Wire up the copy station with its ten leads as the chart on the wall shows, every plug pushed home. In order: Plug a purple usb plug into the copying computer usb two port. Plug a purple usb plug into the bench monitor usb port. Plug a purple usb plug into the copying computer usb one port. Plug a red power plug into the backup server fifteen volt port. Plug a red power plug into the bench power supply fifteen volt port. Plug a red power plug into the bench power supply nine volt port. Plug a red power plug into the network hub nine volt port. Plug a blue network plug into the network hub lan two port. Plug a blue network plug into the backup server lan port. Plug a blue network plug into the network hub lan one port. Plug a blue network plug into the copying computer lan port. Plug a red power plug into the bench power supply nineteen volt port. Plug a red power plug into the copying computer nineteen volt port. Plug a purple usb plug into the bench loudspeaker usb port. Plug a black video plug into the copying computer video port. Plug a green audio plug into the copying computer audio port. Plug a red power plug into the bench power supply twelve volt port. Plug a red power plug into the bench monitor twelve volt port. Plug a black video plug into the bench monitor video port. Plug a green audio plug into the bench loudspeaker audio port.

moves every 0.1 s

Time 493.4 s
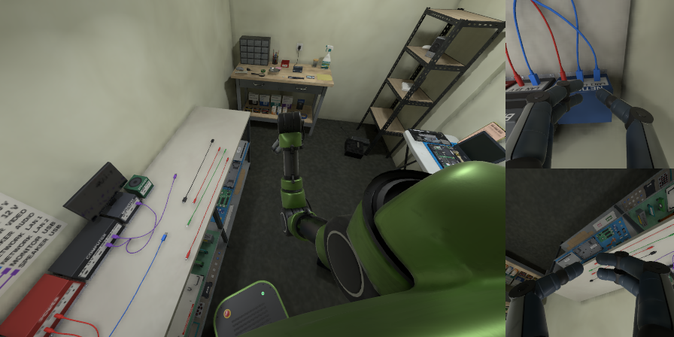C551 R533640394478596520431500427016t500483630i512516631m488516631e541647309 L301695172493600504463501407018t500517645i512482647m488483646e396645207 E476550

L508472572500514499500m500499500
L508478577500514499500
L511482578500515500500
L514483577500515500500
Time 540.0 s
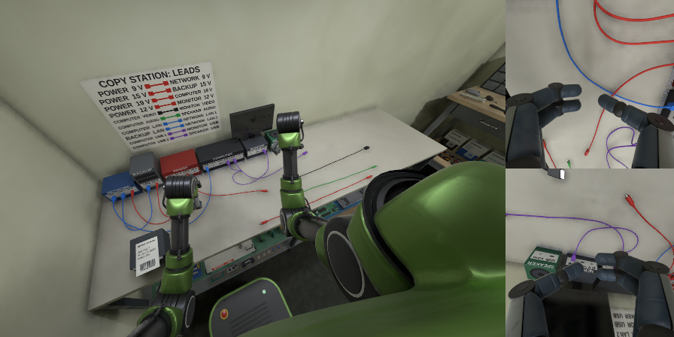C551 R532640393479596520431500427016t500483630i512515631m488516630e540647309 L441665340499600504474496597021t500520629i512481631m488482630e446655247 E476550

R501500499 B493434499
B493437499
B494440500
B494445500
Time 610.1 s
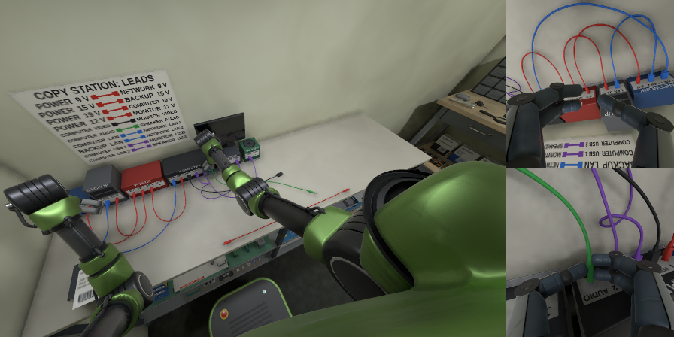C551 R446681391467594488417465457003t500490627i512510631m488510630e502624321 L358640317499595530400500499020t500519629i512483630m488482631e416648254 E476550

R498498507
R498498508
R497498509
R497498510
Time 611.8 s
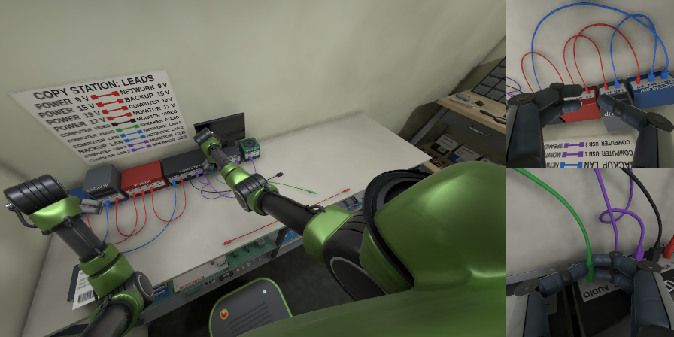C551 R446681392468594486416465458003t500490627i512510631m488510630e501622323 L358640317499595530400500499020t500519629i512483630m488482631e416648253 E476550

hold
Rt500511494m500489494
Rt500506497i500494496m500494496
R502498499t500498501i500501499m500501499
Rt500494502i500505500m500505500
Rt500494502
Rt500495502i500504500m500504500
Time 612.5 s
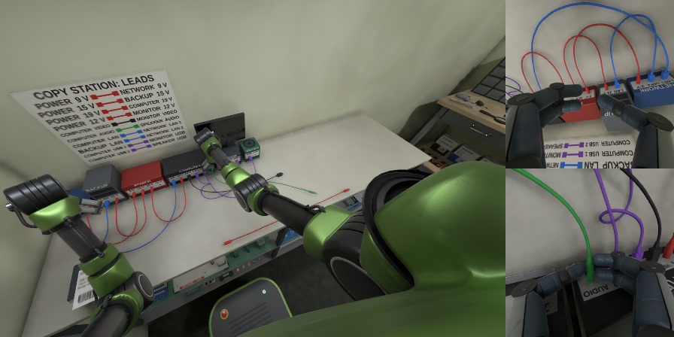C551 R446681392468594486416465458011t500486629i512513631m488514630e501622322 L358640317499595530400500499020t500519629i512483630m488482631e416648253 E476550

Rt500498501i500502500m500502500
hold
Rt500501500m500499500
R501499498
R501496498
R501489498500500501500
R502480497501500502500
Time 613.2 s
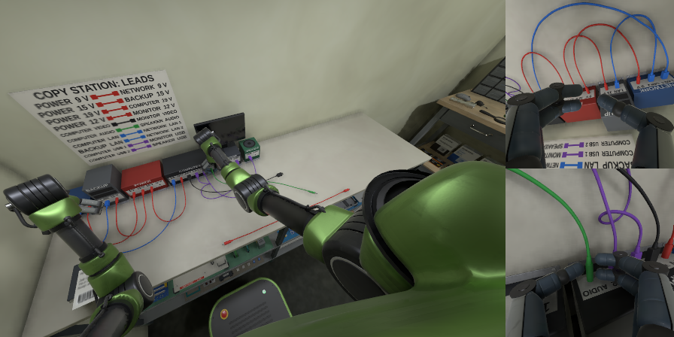C551 R446680391468594486416465458014t500484629i512515631m488514630e502622322 L358640317499595530400500499020t500519629i512483630m488482631e416648253 E476550

R503470494504500503500
R505462488507500505500
R508457480510499508500
R510458468512497510500
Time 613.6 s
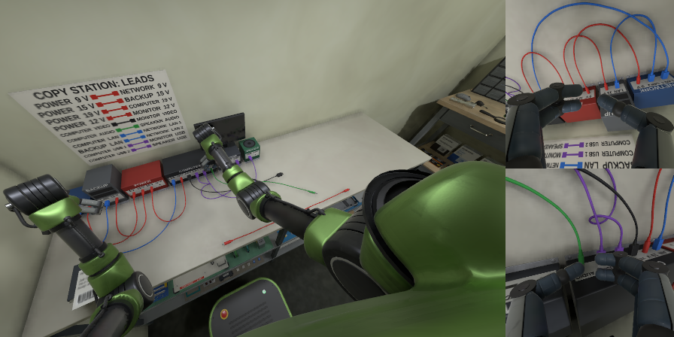C551 R446671390464593491418464456013t500484629i512515631m488514630e504629317 L358640316500595530400500499020t500519629i512483630m488482631e416648253 E476550

R510464452513491510500
R508472438512484507500
R506482427511478503500
R506490423509473499500
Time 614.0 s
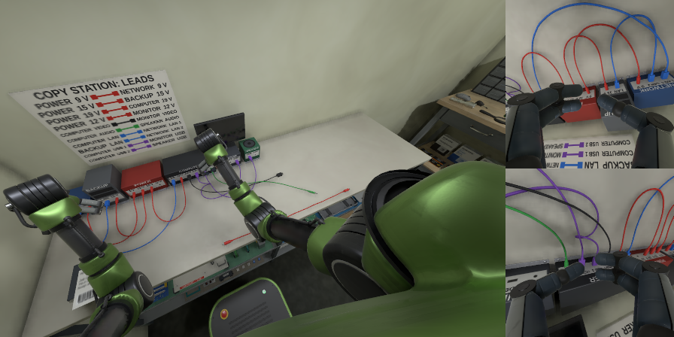C551 R449659372455589500429464440013t500484629i512515631m488514630e511643303 L358640317500595530400500499020t500519629i512483630m488482631e416648253 E476550

R507497421508469496500
R510500421508467494500
R513503422508465492500
R517504424508464490500
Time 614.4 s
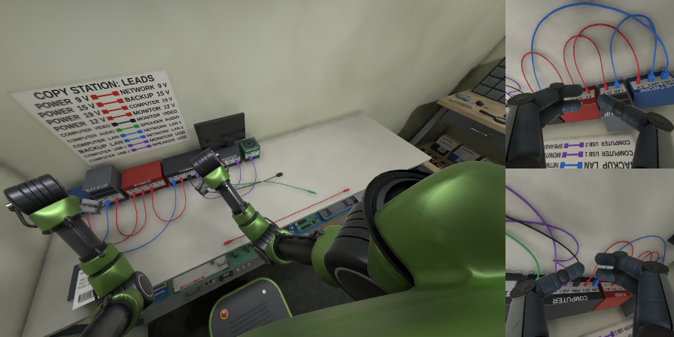C551 R451658347461592494452475416013t500484629i512515631m488514630e518652288 L358640317500595530400500499020t500519629i512483630m488482631e416647253 E476550

R521504427508463489500
R525503432509463488500
R529502436510464488500
R533502441510464488500
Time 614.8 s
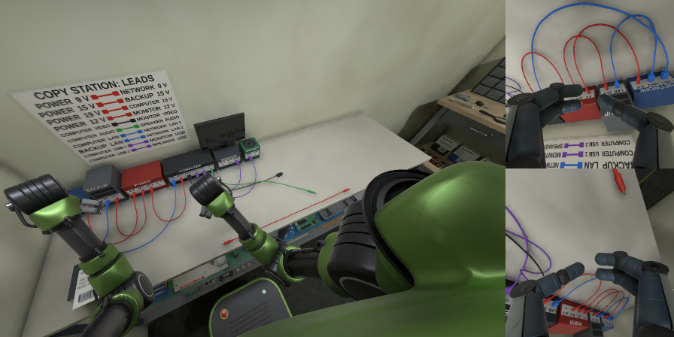C551 R459660324477597492488488401013t500484629i512515631m488514630e527657275 L358640317500595530400500499020t500519629i512483630m488482631e416647254 E476550

R537502446510465488500
R538502453510467488500
R536504461510471489500
R531506470509476491500
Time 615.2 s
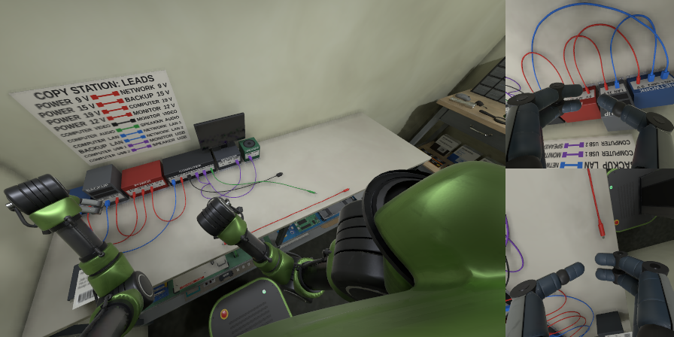C551 R469660310491600497520498402013t500484629i512515631m488514630e540660265 L358640317500595530400500499020t500519629i512483630m488482631e415647254 E476550

R523510480506483494500
R515511488504489496500
hold
R504504497
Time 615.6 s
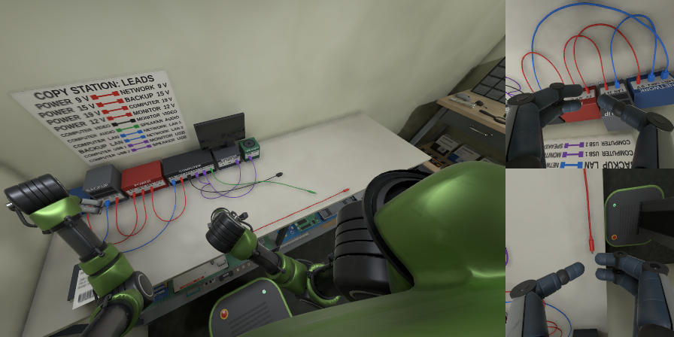C551 R476664304498600503539503408013t500484629i512515631m488514630e549660262 L358640317499595530400500499020t500519629i512483630m488482631e415647254 E476550

hold
hold
hold
R500511500t500497500i500502500m500503500
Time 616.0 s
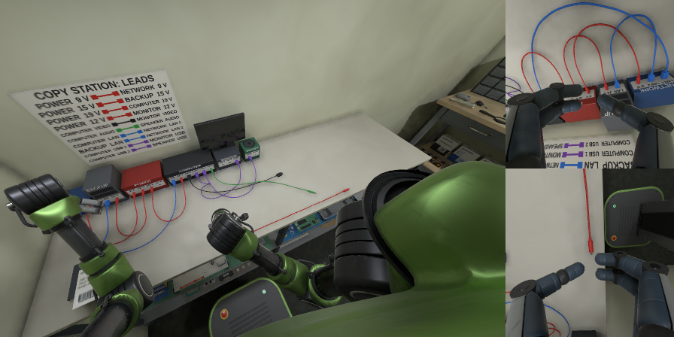C551 R477664303499600503540503408013t500484629i512515631m488514630e550660261 L358640317499595530400500499020t500519629i512483630m488482631e415647254 E476550

R499523500t500496500i500503500m500504500
R499538500i500503500
R500546499
R501548499
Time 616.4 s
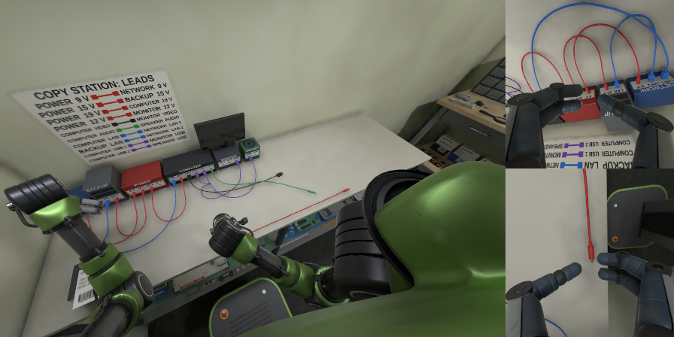C551 R476676303499600503540503408021t500481630i512518631m488518630e555660259 L358640317499595530400500499020t500519629i512483630m488482631e415647254 E476550

R502545499501499501500
R502536499
R501527499
R501517499
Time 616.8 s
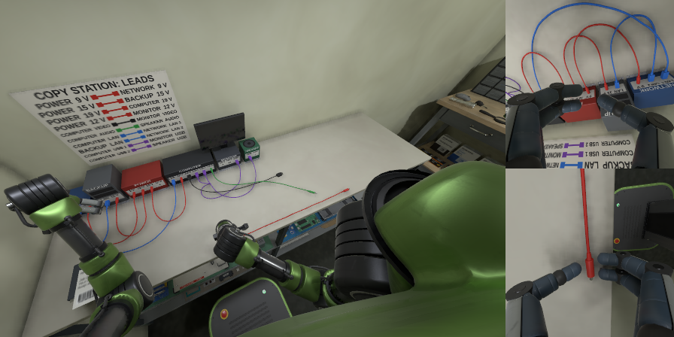C551 R476687303498600504540504409021t500480630i512518631m488518630e561659257 L358640317499595530400500499020t500519629i512483630m488482631e415647254 E476550

R501509499
R501504499
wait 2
Rt500504500i500496500m500496500
Rt500505500i500495500m500495500
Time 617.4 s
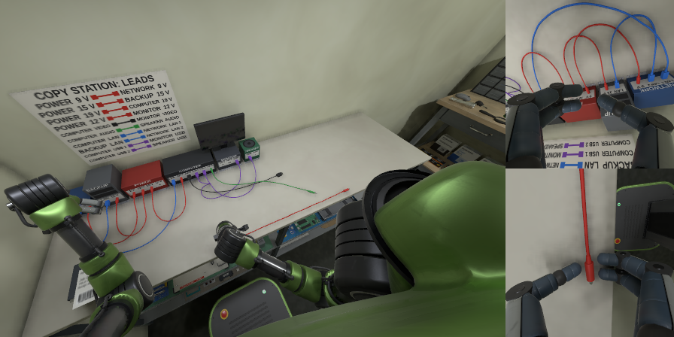C551 R476689303498600504540504409020t500481629i512518630m488518630e562659257 L358640317499595530400500499020t500519629i512483630m488482631e415647254 E476550

hold
Rt500504500i500495500m500495500
Rt500504500i500495500m500495500
Rt500504500
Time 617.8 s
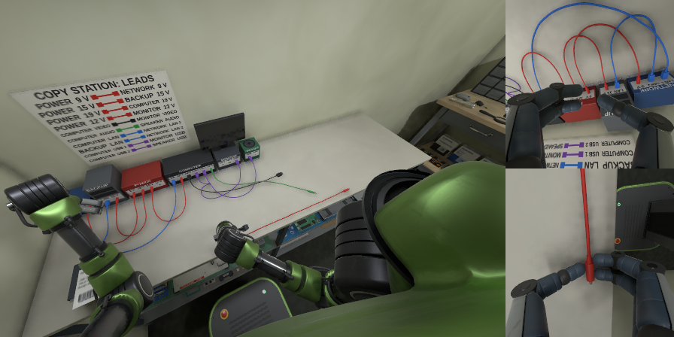C551 R476689303498600504540504409009t500486629i512512630m488512630e562659257 L358640317499595530400500499020t500519629i512483630m488482631e415647254 E476550

Rt500499500i500495500m500501500
Rt500501500i500500499m500499500
Rt500502499i500499499m500498499
Rt500505497i500499498m500496498
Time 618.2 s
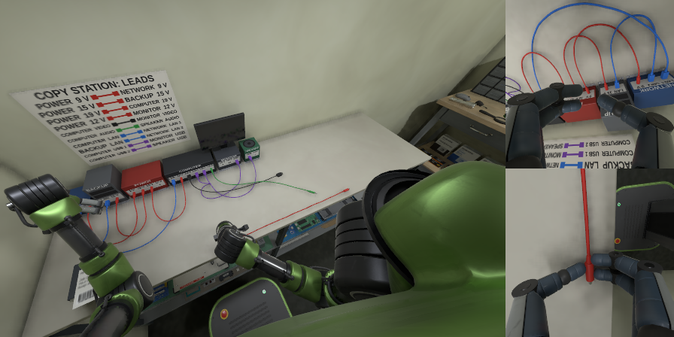C551 R476689303498600504540504409008t500487629i512510630m488512630e562659257 L358640317499595530400500499020t500519629i512483630m488482631e415647254 E476550

Rt500504498i500498499
Rt500504498i500497499
hold
hold
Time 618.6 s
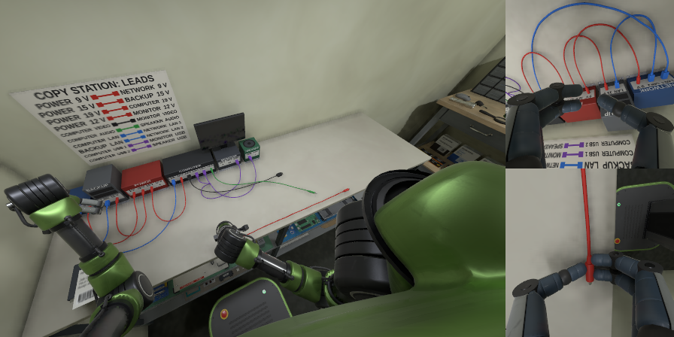C551 R476689303498600504540504409006t500488628i512510630m488511630e562659257 L358640317499595530400500499020t500519629i512483630m488482631e415647254 E476550

R499492501498503501500 L510499507500503500500
R497483503496506503500 L521499515500505500500
R493471511494511506500 L534499524500509500500
R491463520494516508500 L544499530500511500500
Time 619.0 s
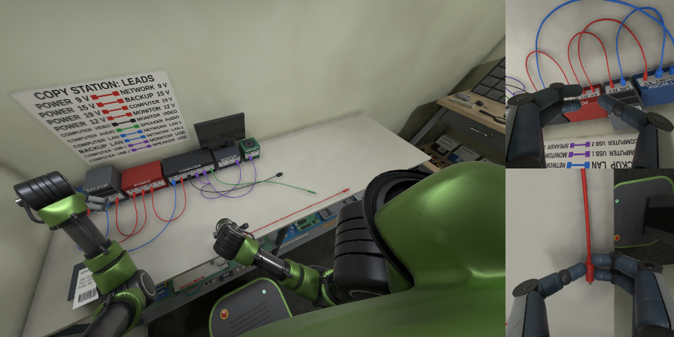C551 R475685304496600500535502406006t500488628i512510630m488511630e559659257 L363640321501595530400500503020t500519629i512483630m488482631e417648255 E476550

R489461535495521509500 L551500533500513500500
R489463546497525509500 L554500533500514500500
R492470551498525508500 L551500529500513500500
R496476549499523507500 L545499524501511500500
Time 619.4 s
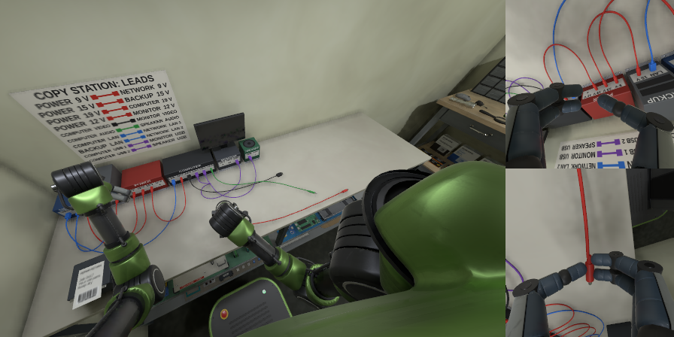C551 R471673317485599498511500401006t500488628i512510630m488511630e546660262 L379640331505596529402500518020t500519629i512483630m488482631e423648259 E476550

R500483540500518505500 L535499517501509500500
R501488529501513503500 L525499511501506499500
R501493517501508501500 L515499505500504499500
R501496508
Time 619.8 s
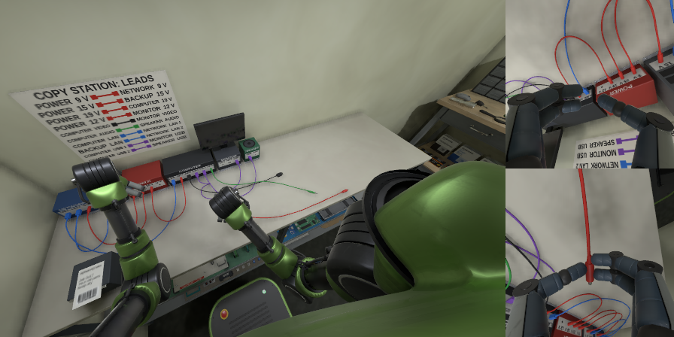C551 R471669328481598500494499400006t500488628i512510630m488511630e540660267 L388640336507595529403500525020t500519629i512483630m488482631e427648260 E476550

L503500500
hold
hold
hold
B500503500
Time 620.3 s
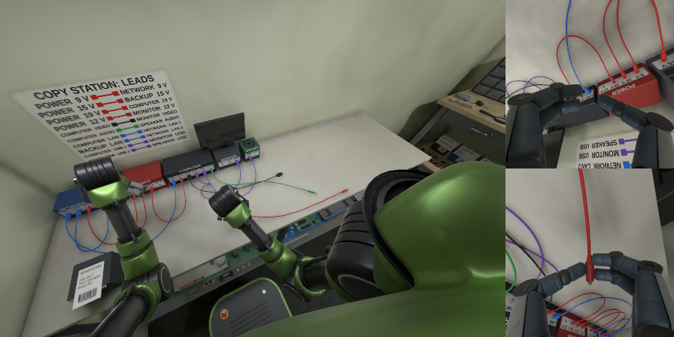C551 R471669329481598501492500400006t500488628i512510630m488511630e539660267 L390640336508595529404500526020t500519629i512483630m488482631e427648260 E476550

B500510500
B500522500
B500534500
B500545499
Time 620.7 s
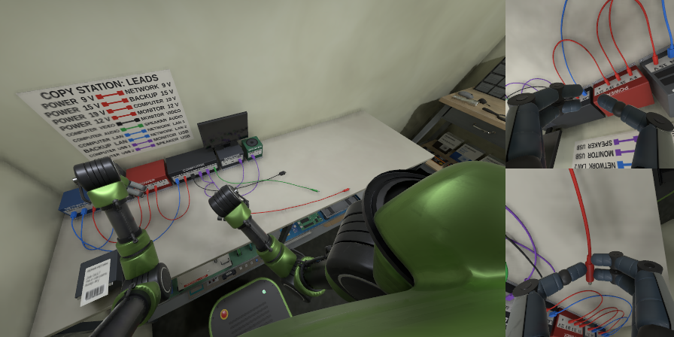C551 R470669329480598501492499400006t500488628i512510630m488511630e537660266 L388640336508596528404500526020t500519629i512483630m488482631e425648259 E476550

B500553499
B500559499
B500563500
B500566500
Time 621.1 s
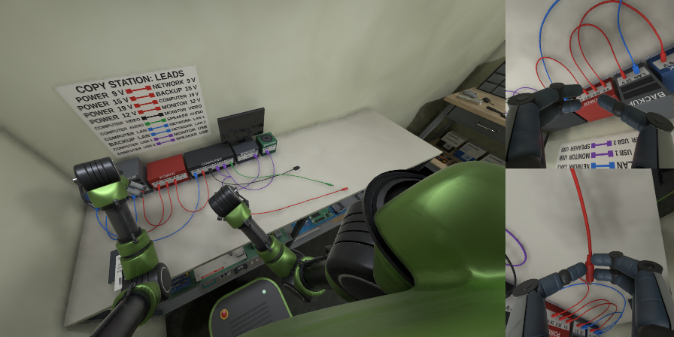C551 R471669329481598501492500400006t500488628i512510630m488511630e539660267 L389640336508595529404500526020t500519629i512483630m488482631e427648260 E476550

B500566499
L500499499 B500563499
Rt500503499i500497498m500497499 B500558499
B500552500
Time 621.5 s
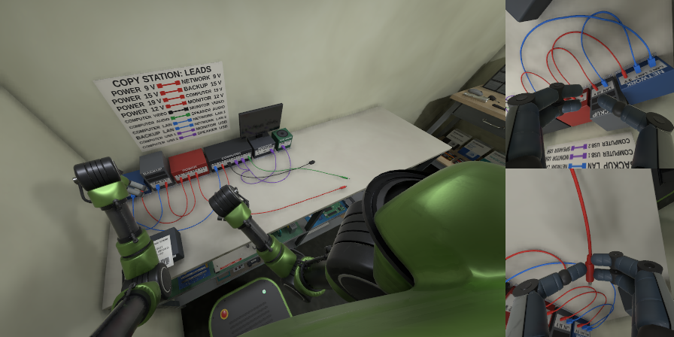C551 R471669329481598501492500400006t500488628i512510630m488511630e540660268 L390640337508595529404500526020t500519629i512483630m488482631e428648261 E476550

B500543500
B500532500
B500521500
B500510500
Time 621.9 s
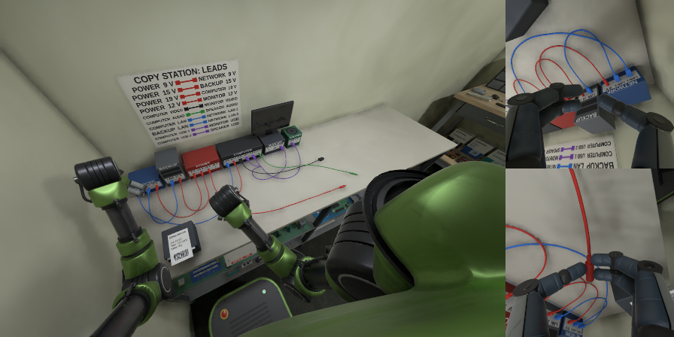C551 R472669330481598501492500400006t500488629i512510630m488511630e540660268 L390640337508595529404501526020t500519629i512483630m488482631e428648261 E476550

hold
hold
hold
hold
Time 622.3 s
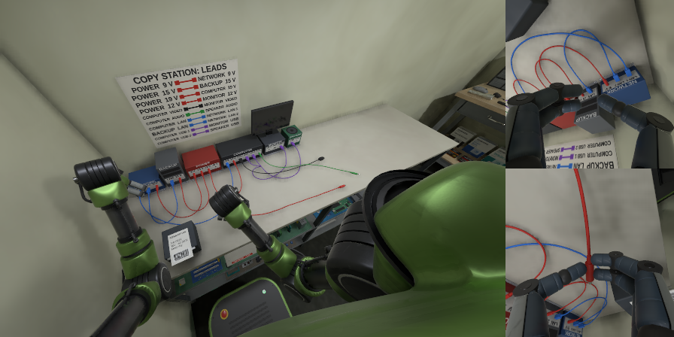C551 R471669329481598501492500400006t500488629i512510630m488511630e539660267 L389640336508595529404500526020t500519629i512483630m488482631e426648260 E476550

hold
R495500506501497500500
R490500515502495500500
R485500525503491500500
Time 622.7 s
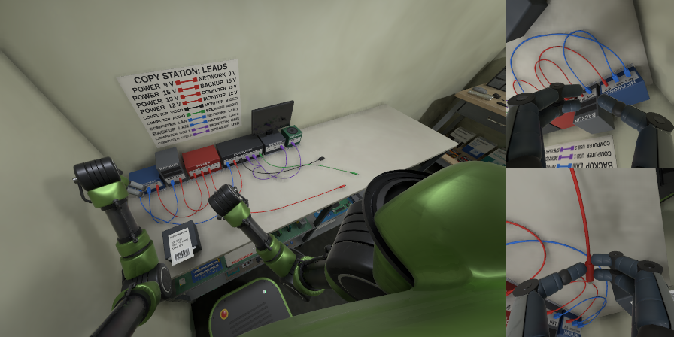C551 R470669331481598502495501400006t500488629i512510630m488511630e538660268 L390640337508595529404500526020t500519629i512483630m488482631e427648260 E476550

R480500532504489499500
R475499541506487499500
R472498548508485499500
R471496555509484500500
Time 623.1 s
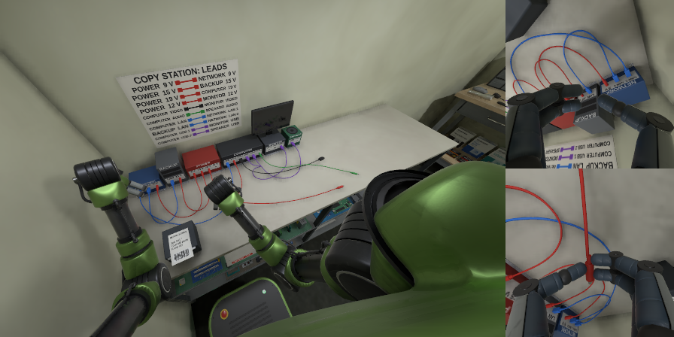C551 R462669343482598504508506400006t500488629i512510630m488511630e531658275 L389640336508595529404500526020t500519629i512483630m488482631e427648260 E476550

R472494558510484500500
R473493561510485500500
R475491562511486499500
R477490563512487499500
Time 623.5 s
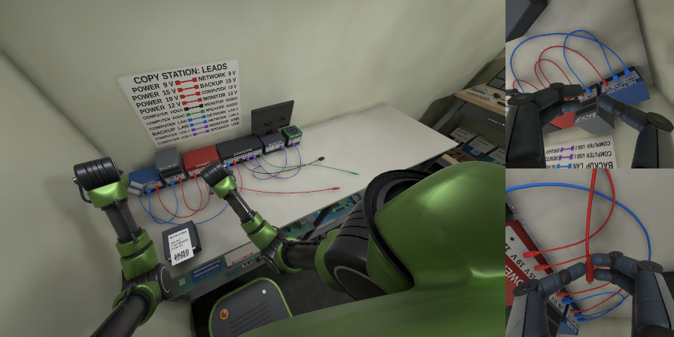C551 R453667363482598511525515405006t500488629i512510630m488511630e523654285 L390640336508595529404500526020t500519629i512483630m488482631e427648260 E476550

R480489563512488499500
R483489562512489499500
R486490558512491499500
R489493552512493499500
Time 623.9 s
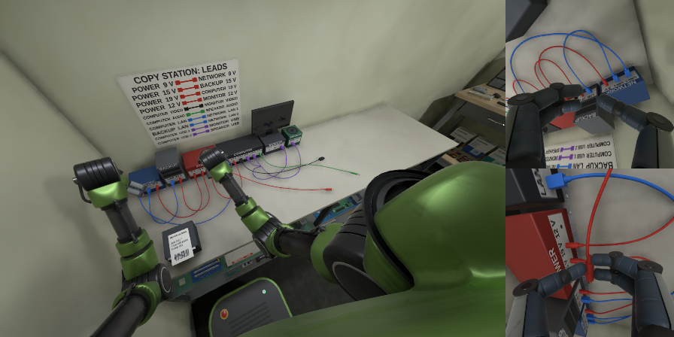C551 R447664383482596520538526411006t500488629i512510630m488511630e517648296 L390640336508595529404500526020t500519629i512483630m488482631e427648260 E476550

R491496543510495498500
R493500532508497497500
R495503522506498497500
R497505512
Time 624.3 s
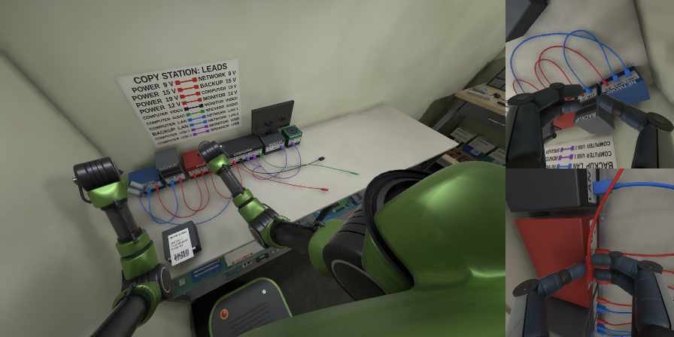C551 R444664395483595528542532415006t500488629i512510630m488511630e514645302 L390640336508595529404500526020t500519629i512483630m488482631e427648260 E476550

R498506507503500499500
R499506503
R499507502
R499509502
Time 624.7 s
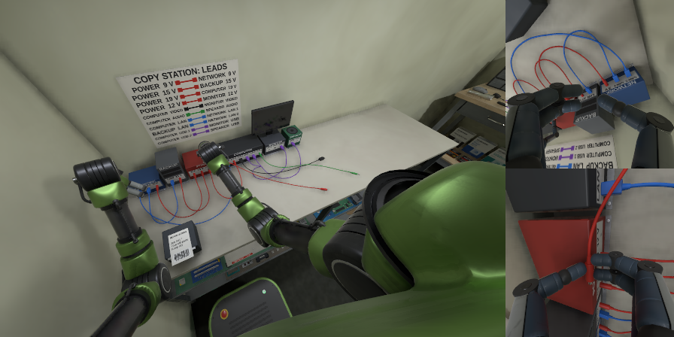C551 R444665398484594531543535417006t500488629i512510629m488511630e513644302 L390640336508595529404500526020t500519629i512483630m488482631e427648260 E476550

R499511502
hold
hold
hold
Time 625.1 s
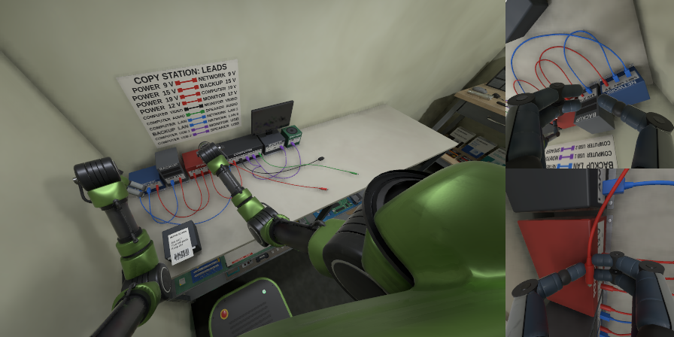C551 R443666399484594532543535417007t500487628i512511629m488511629e512644303 L389640337508595529404500526020t500519629i512483630m488482631e427648261 E476550

R502498494498502500500
R505489488496506501500t500507497i500494499m500495498
R509486480493513502500t500509495i500494498m500493497
R513486475490520503500i500493497
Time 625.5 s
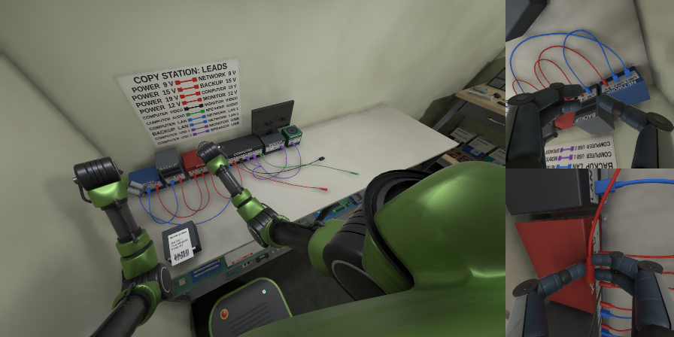C551 R444665396485594529540533414006t500488628i512510630m488511630e513644301 L390640336508595529404500526020t500519629i512483630m488482631e427648260 E476550

R516492472487526504500
R517497472485531506500
R516501475485534508500t500508496
R515503478484535510500
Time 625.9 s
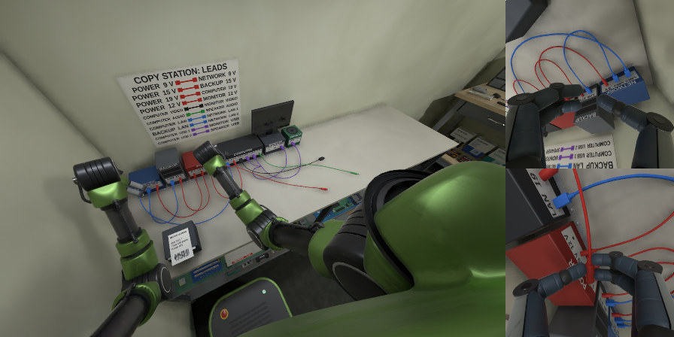C551 R449663387486597519507520402006t500488628i512510630m488511630e512645300 L390640336508595529404500526020t500519629i512483630m488482631e427648260 E476550

R513503481485535511500
R512502484485535512500
R512501486485535512500
R511501488485535512500
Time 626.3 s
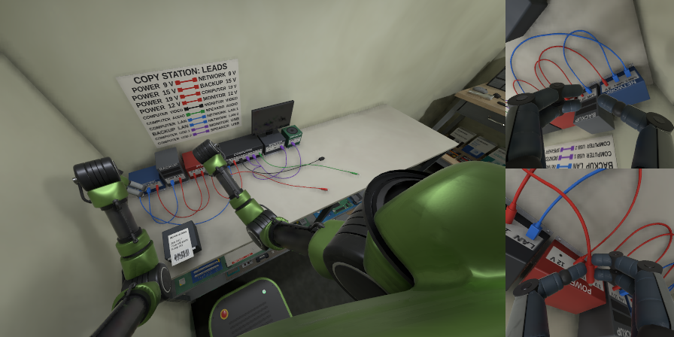C551 R453664381478597509467502406005t500488628i512510630m488511630e512645300 L390640336508595529404500526020t500519629i512483630m488482631e427648260 E476550

R511501491486535511500
R510502494487536509500
R509506498487536507500
R508511504486535504500
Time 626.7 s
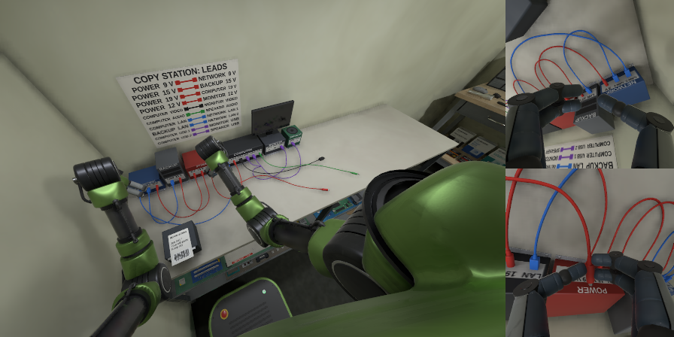C551 R456665379470595505434483427005t500488628i512510630m488511630e512644302 L390640336508595529404500526020t500519629i512483630m488482631e427648260 E476550

R503522513486530499500
R497532521485522495500
R493536524487513493500
R493533523489507493500
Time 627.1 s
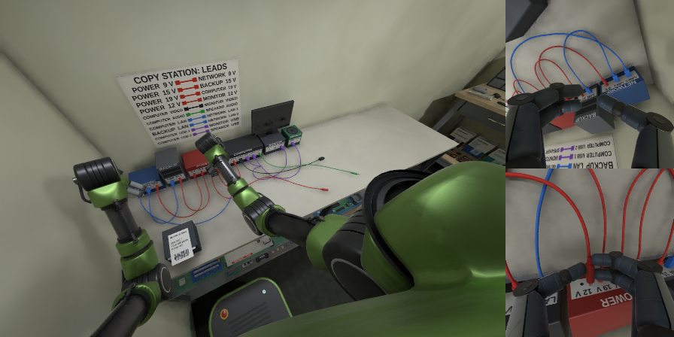C551 R455674384473596498416475452005t500488628i512510630m488511630e508636311 L390640336508595529404500526020t500519629i512483630m488482631e427648260 E476550

R494524518
R496516513497501497500
R498508507499500499500
hold
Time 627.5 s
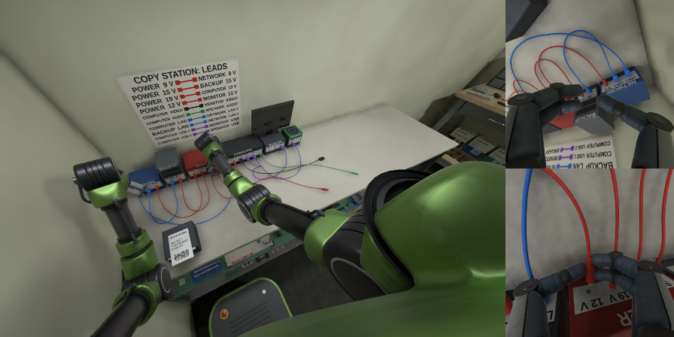C551 R454681389477597493413476456005t500488628i512510630m488511630e504629317 L390640336508595529404500526020t500519629i512483630m488482631e427648259 E476550

hold
hold
hold
R501499502
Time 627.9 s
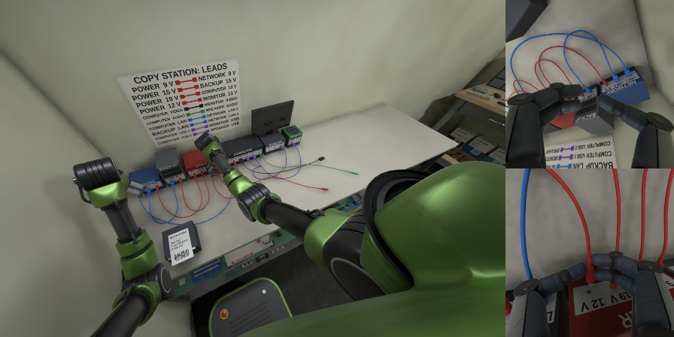C551 R454681390477597492414476456005t500488628i512510630m488511630e504629317 L390640336508595529404500526020t500519629i512483630m488482631e427648260 E476550

R502500504
R501500506
R500500506
R499499505
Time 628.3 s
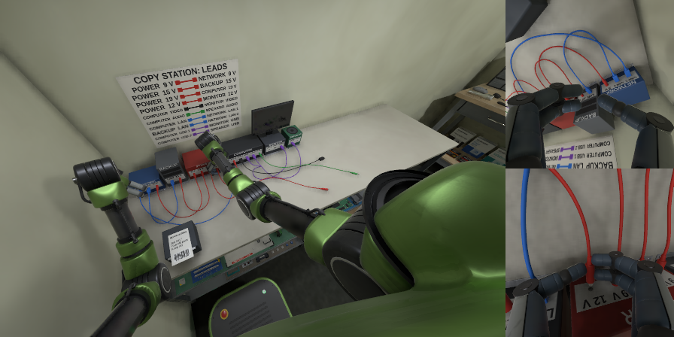C551 R454681391477597492414476456005t500488628i512510630m488511630e503627319 L390640336508595529404500526020t500519629i512483630m488482631e427648260 E476550

R499499504
R499499504500500500500
R499499504
R499499504
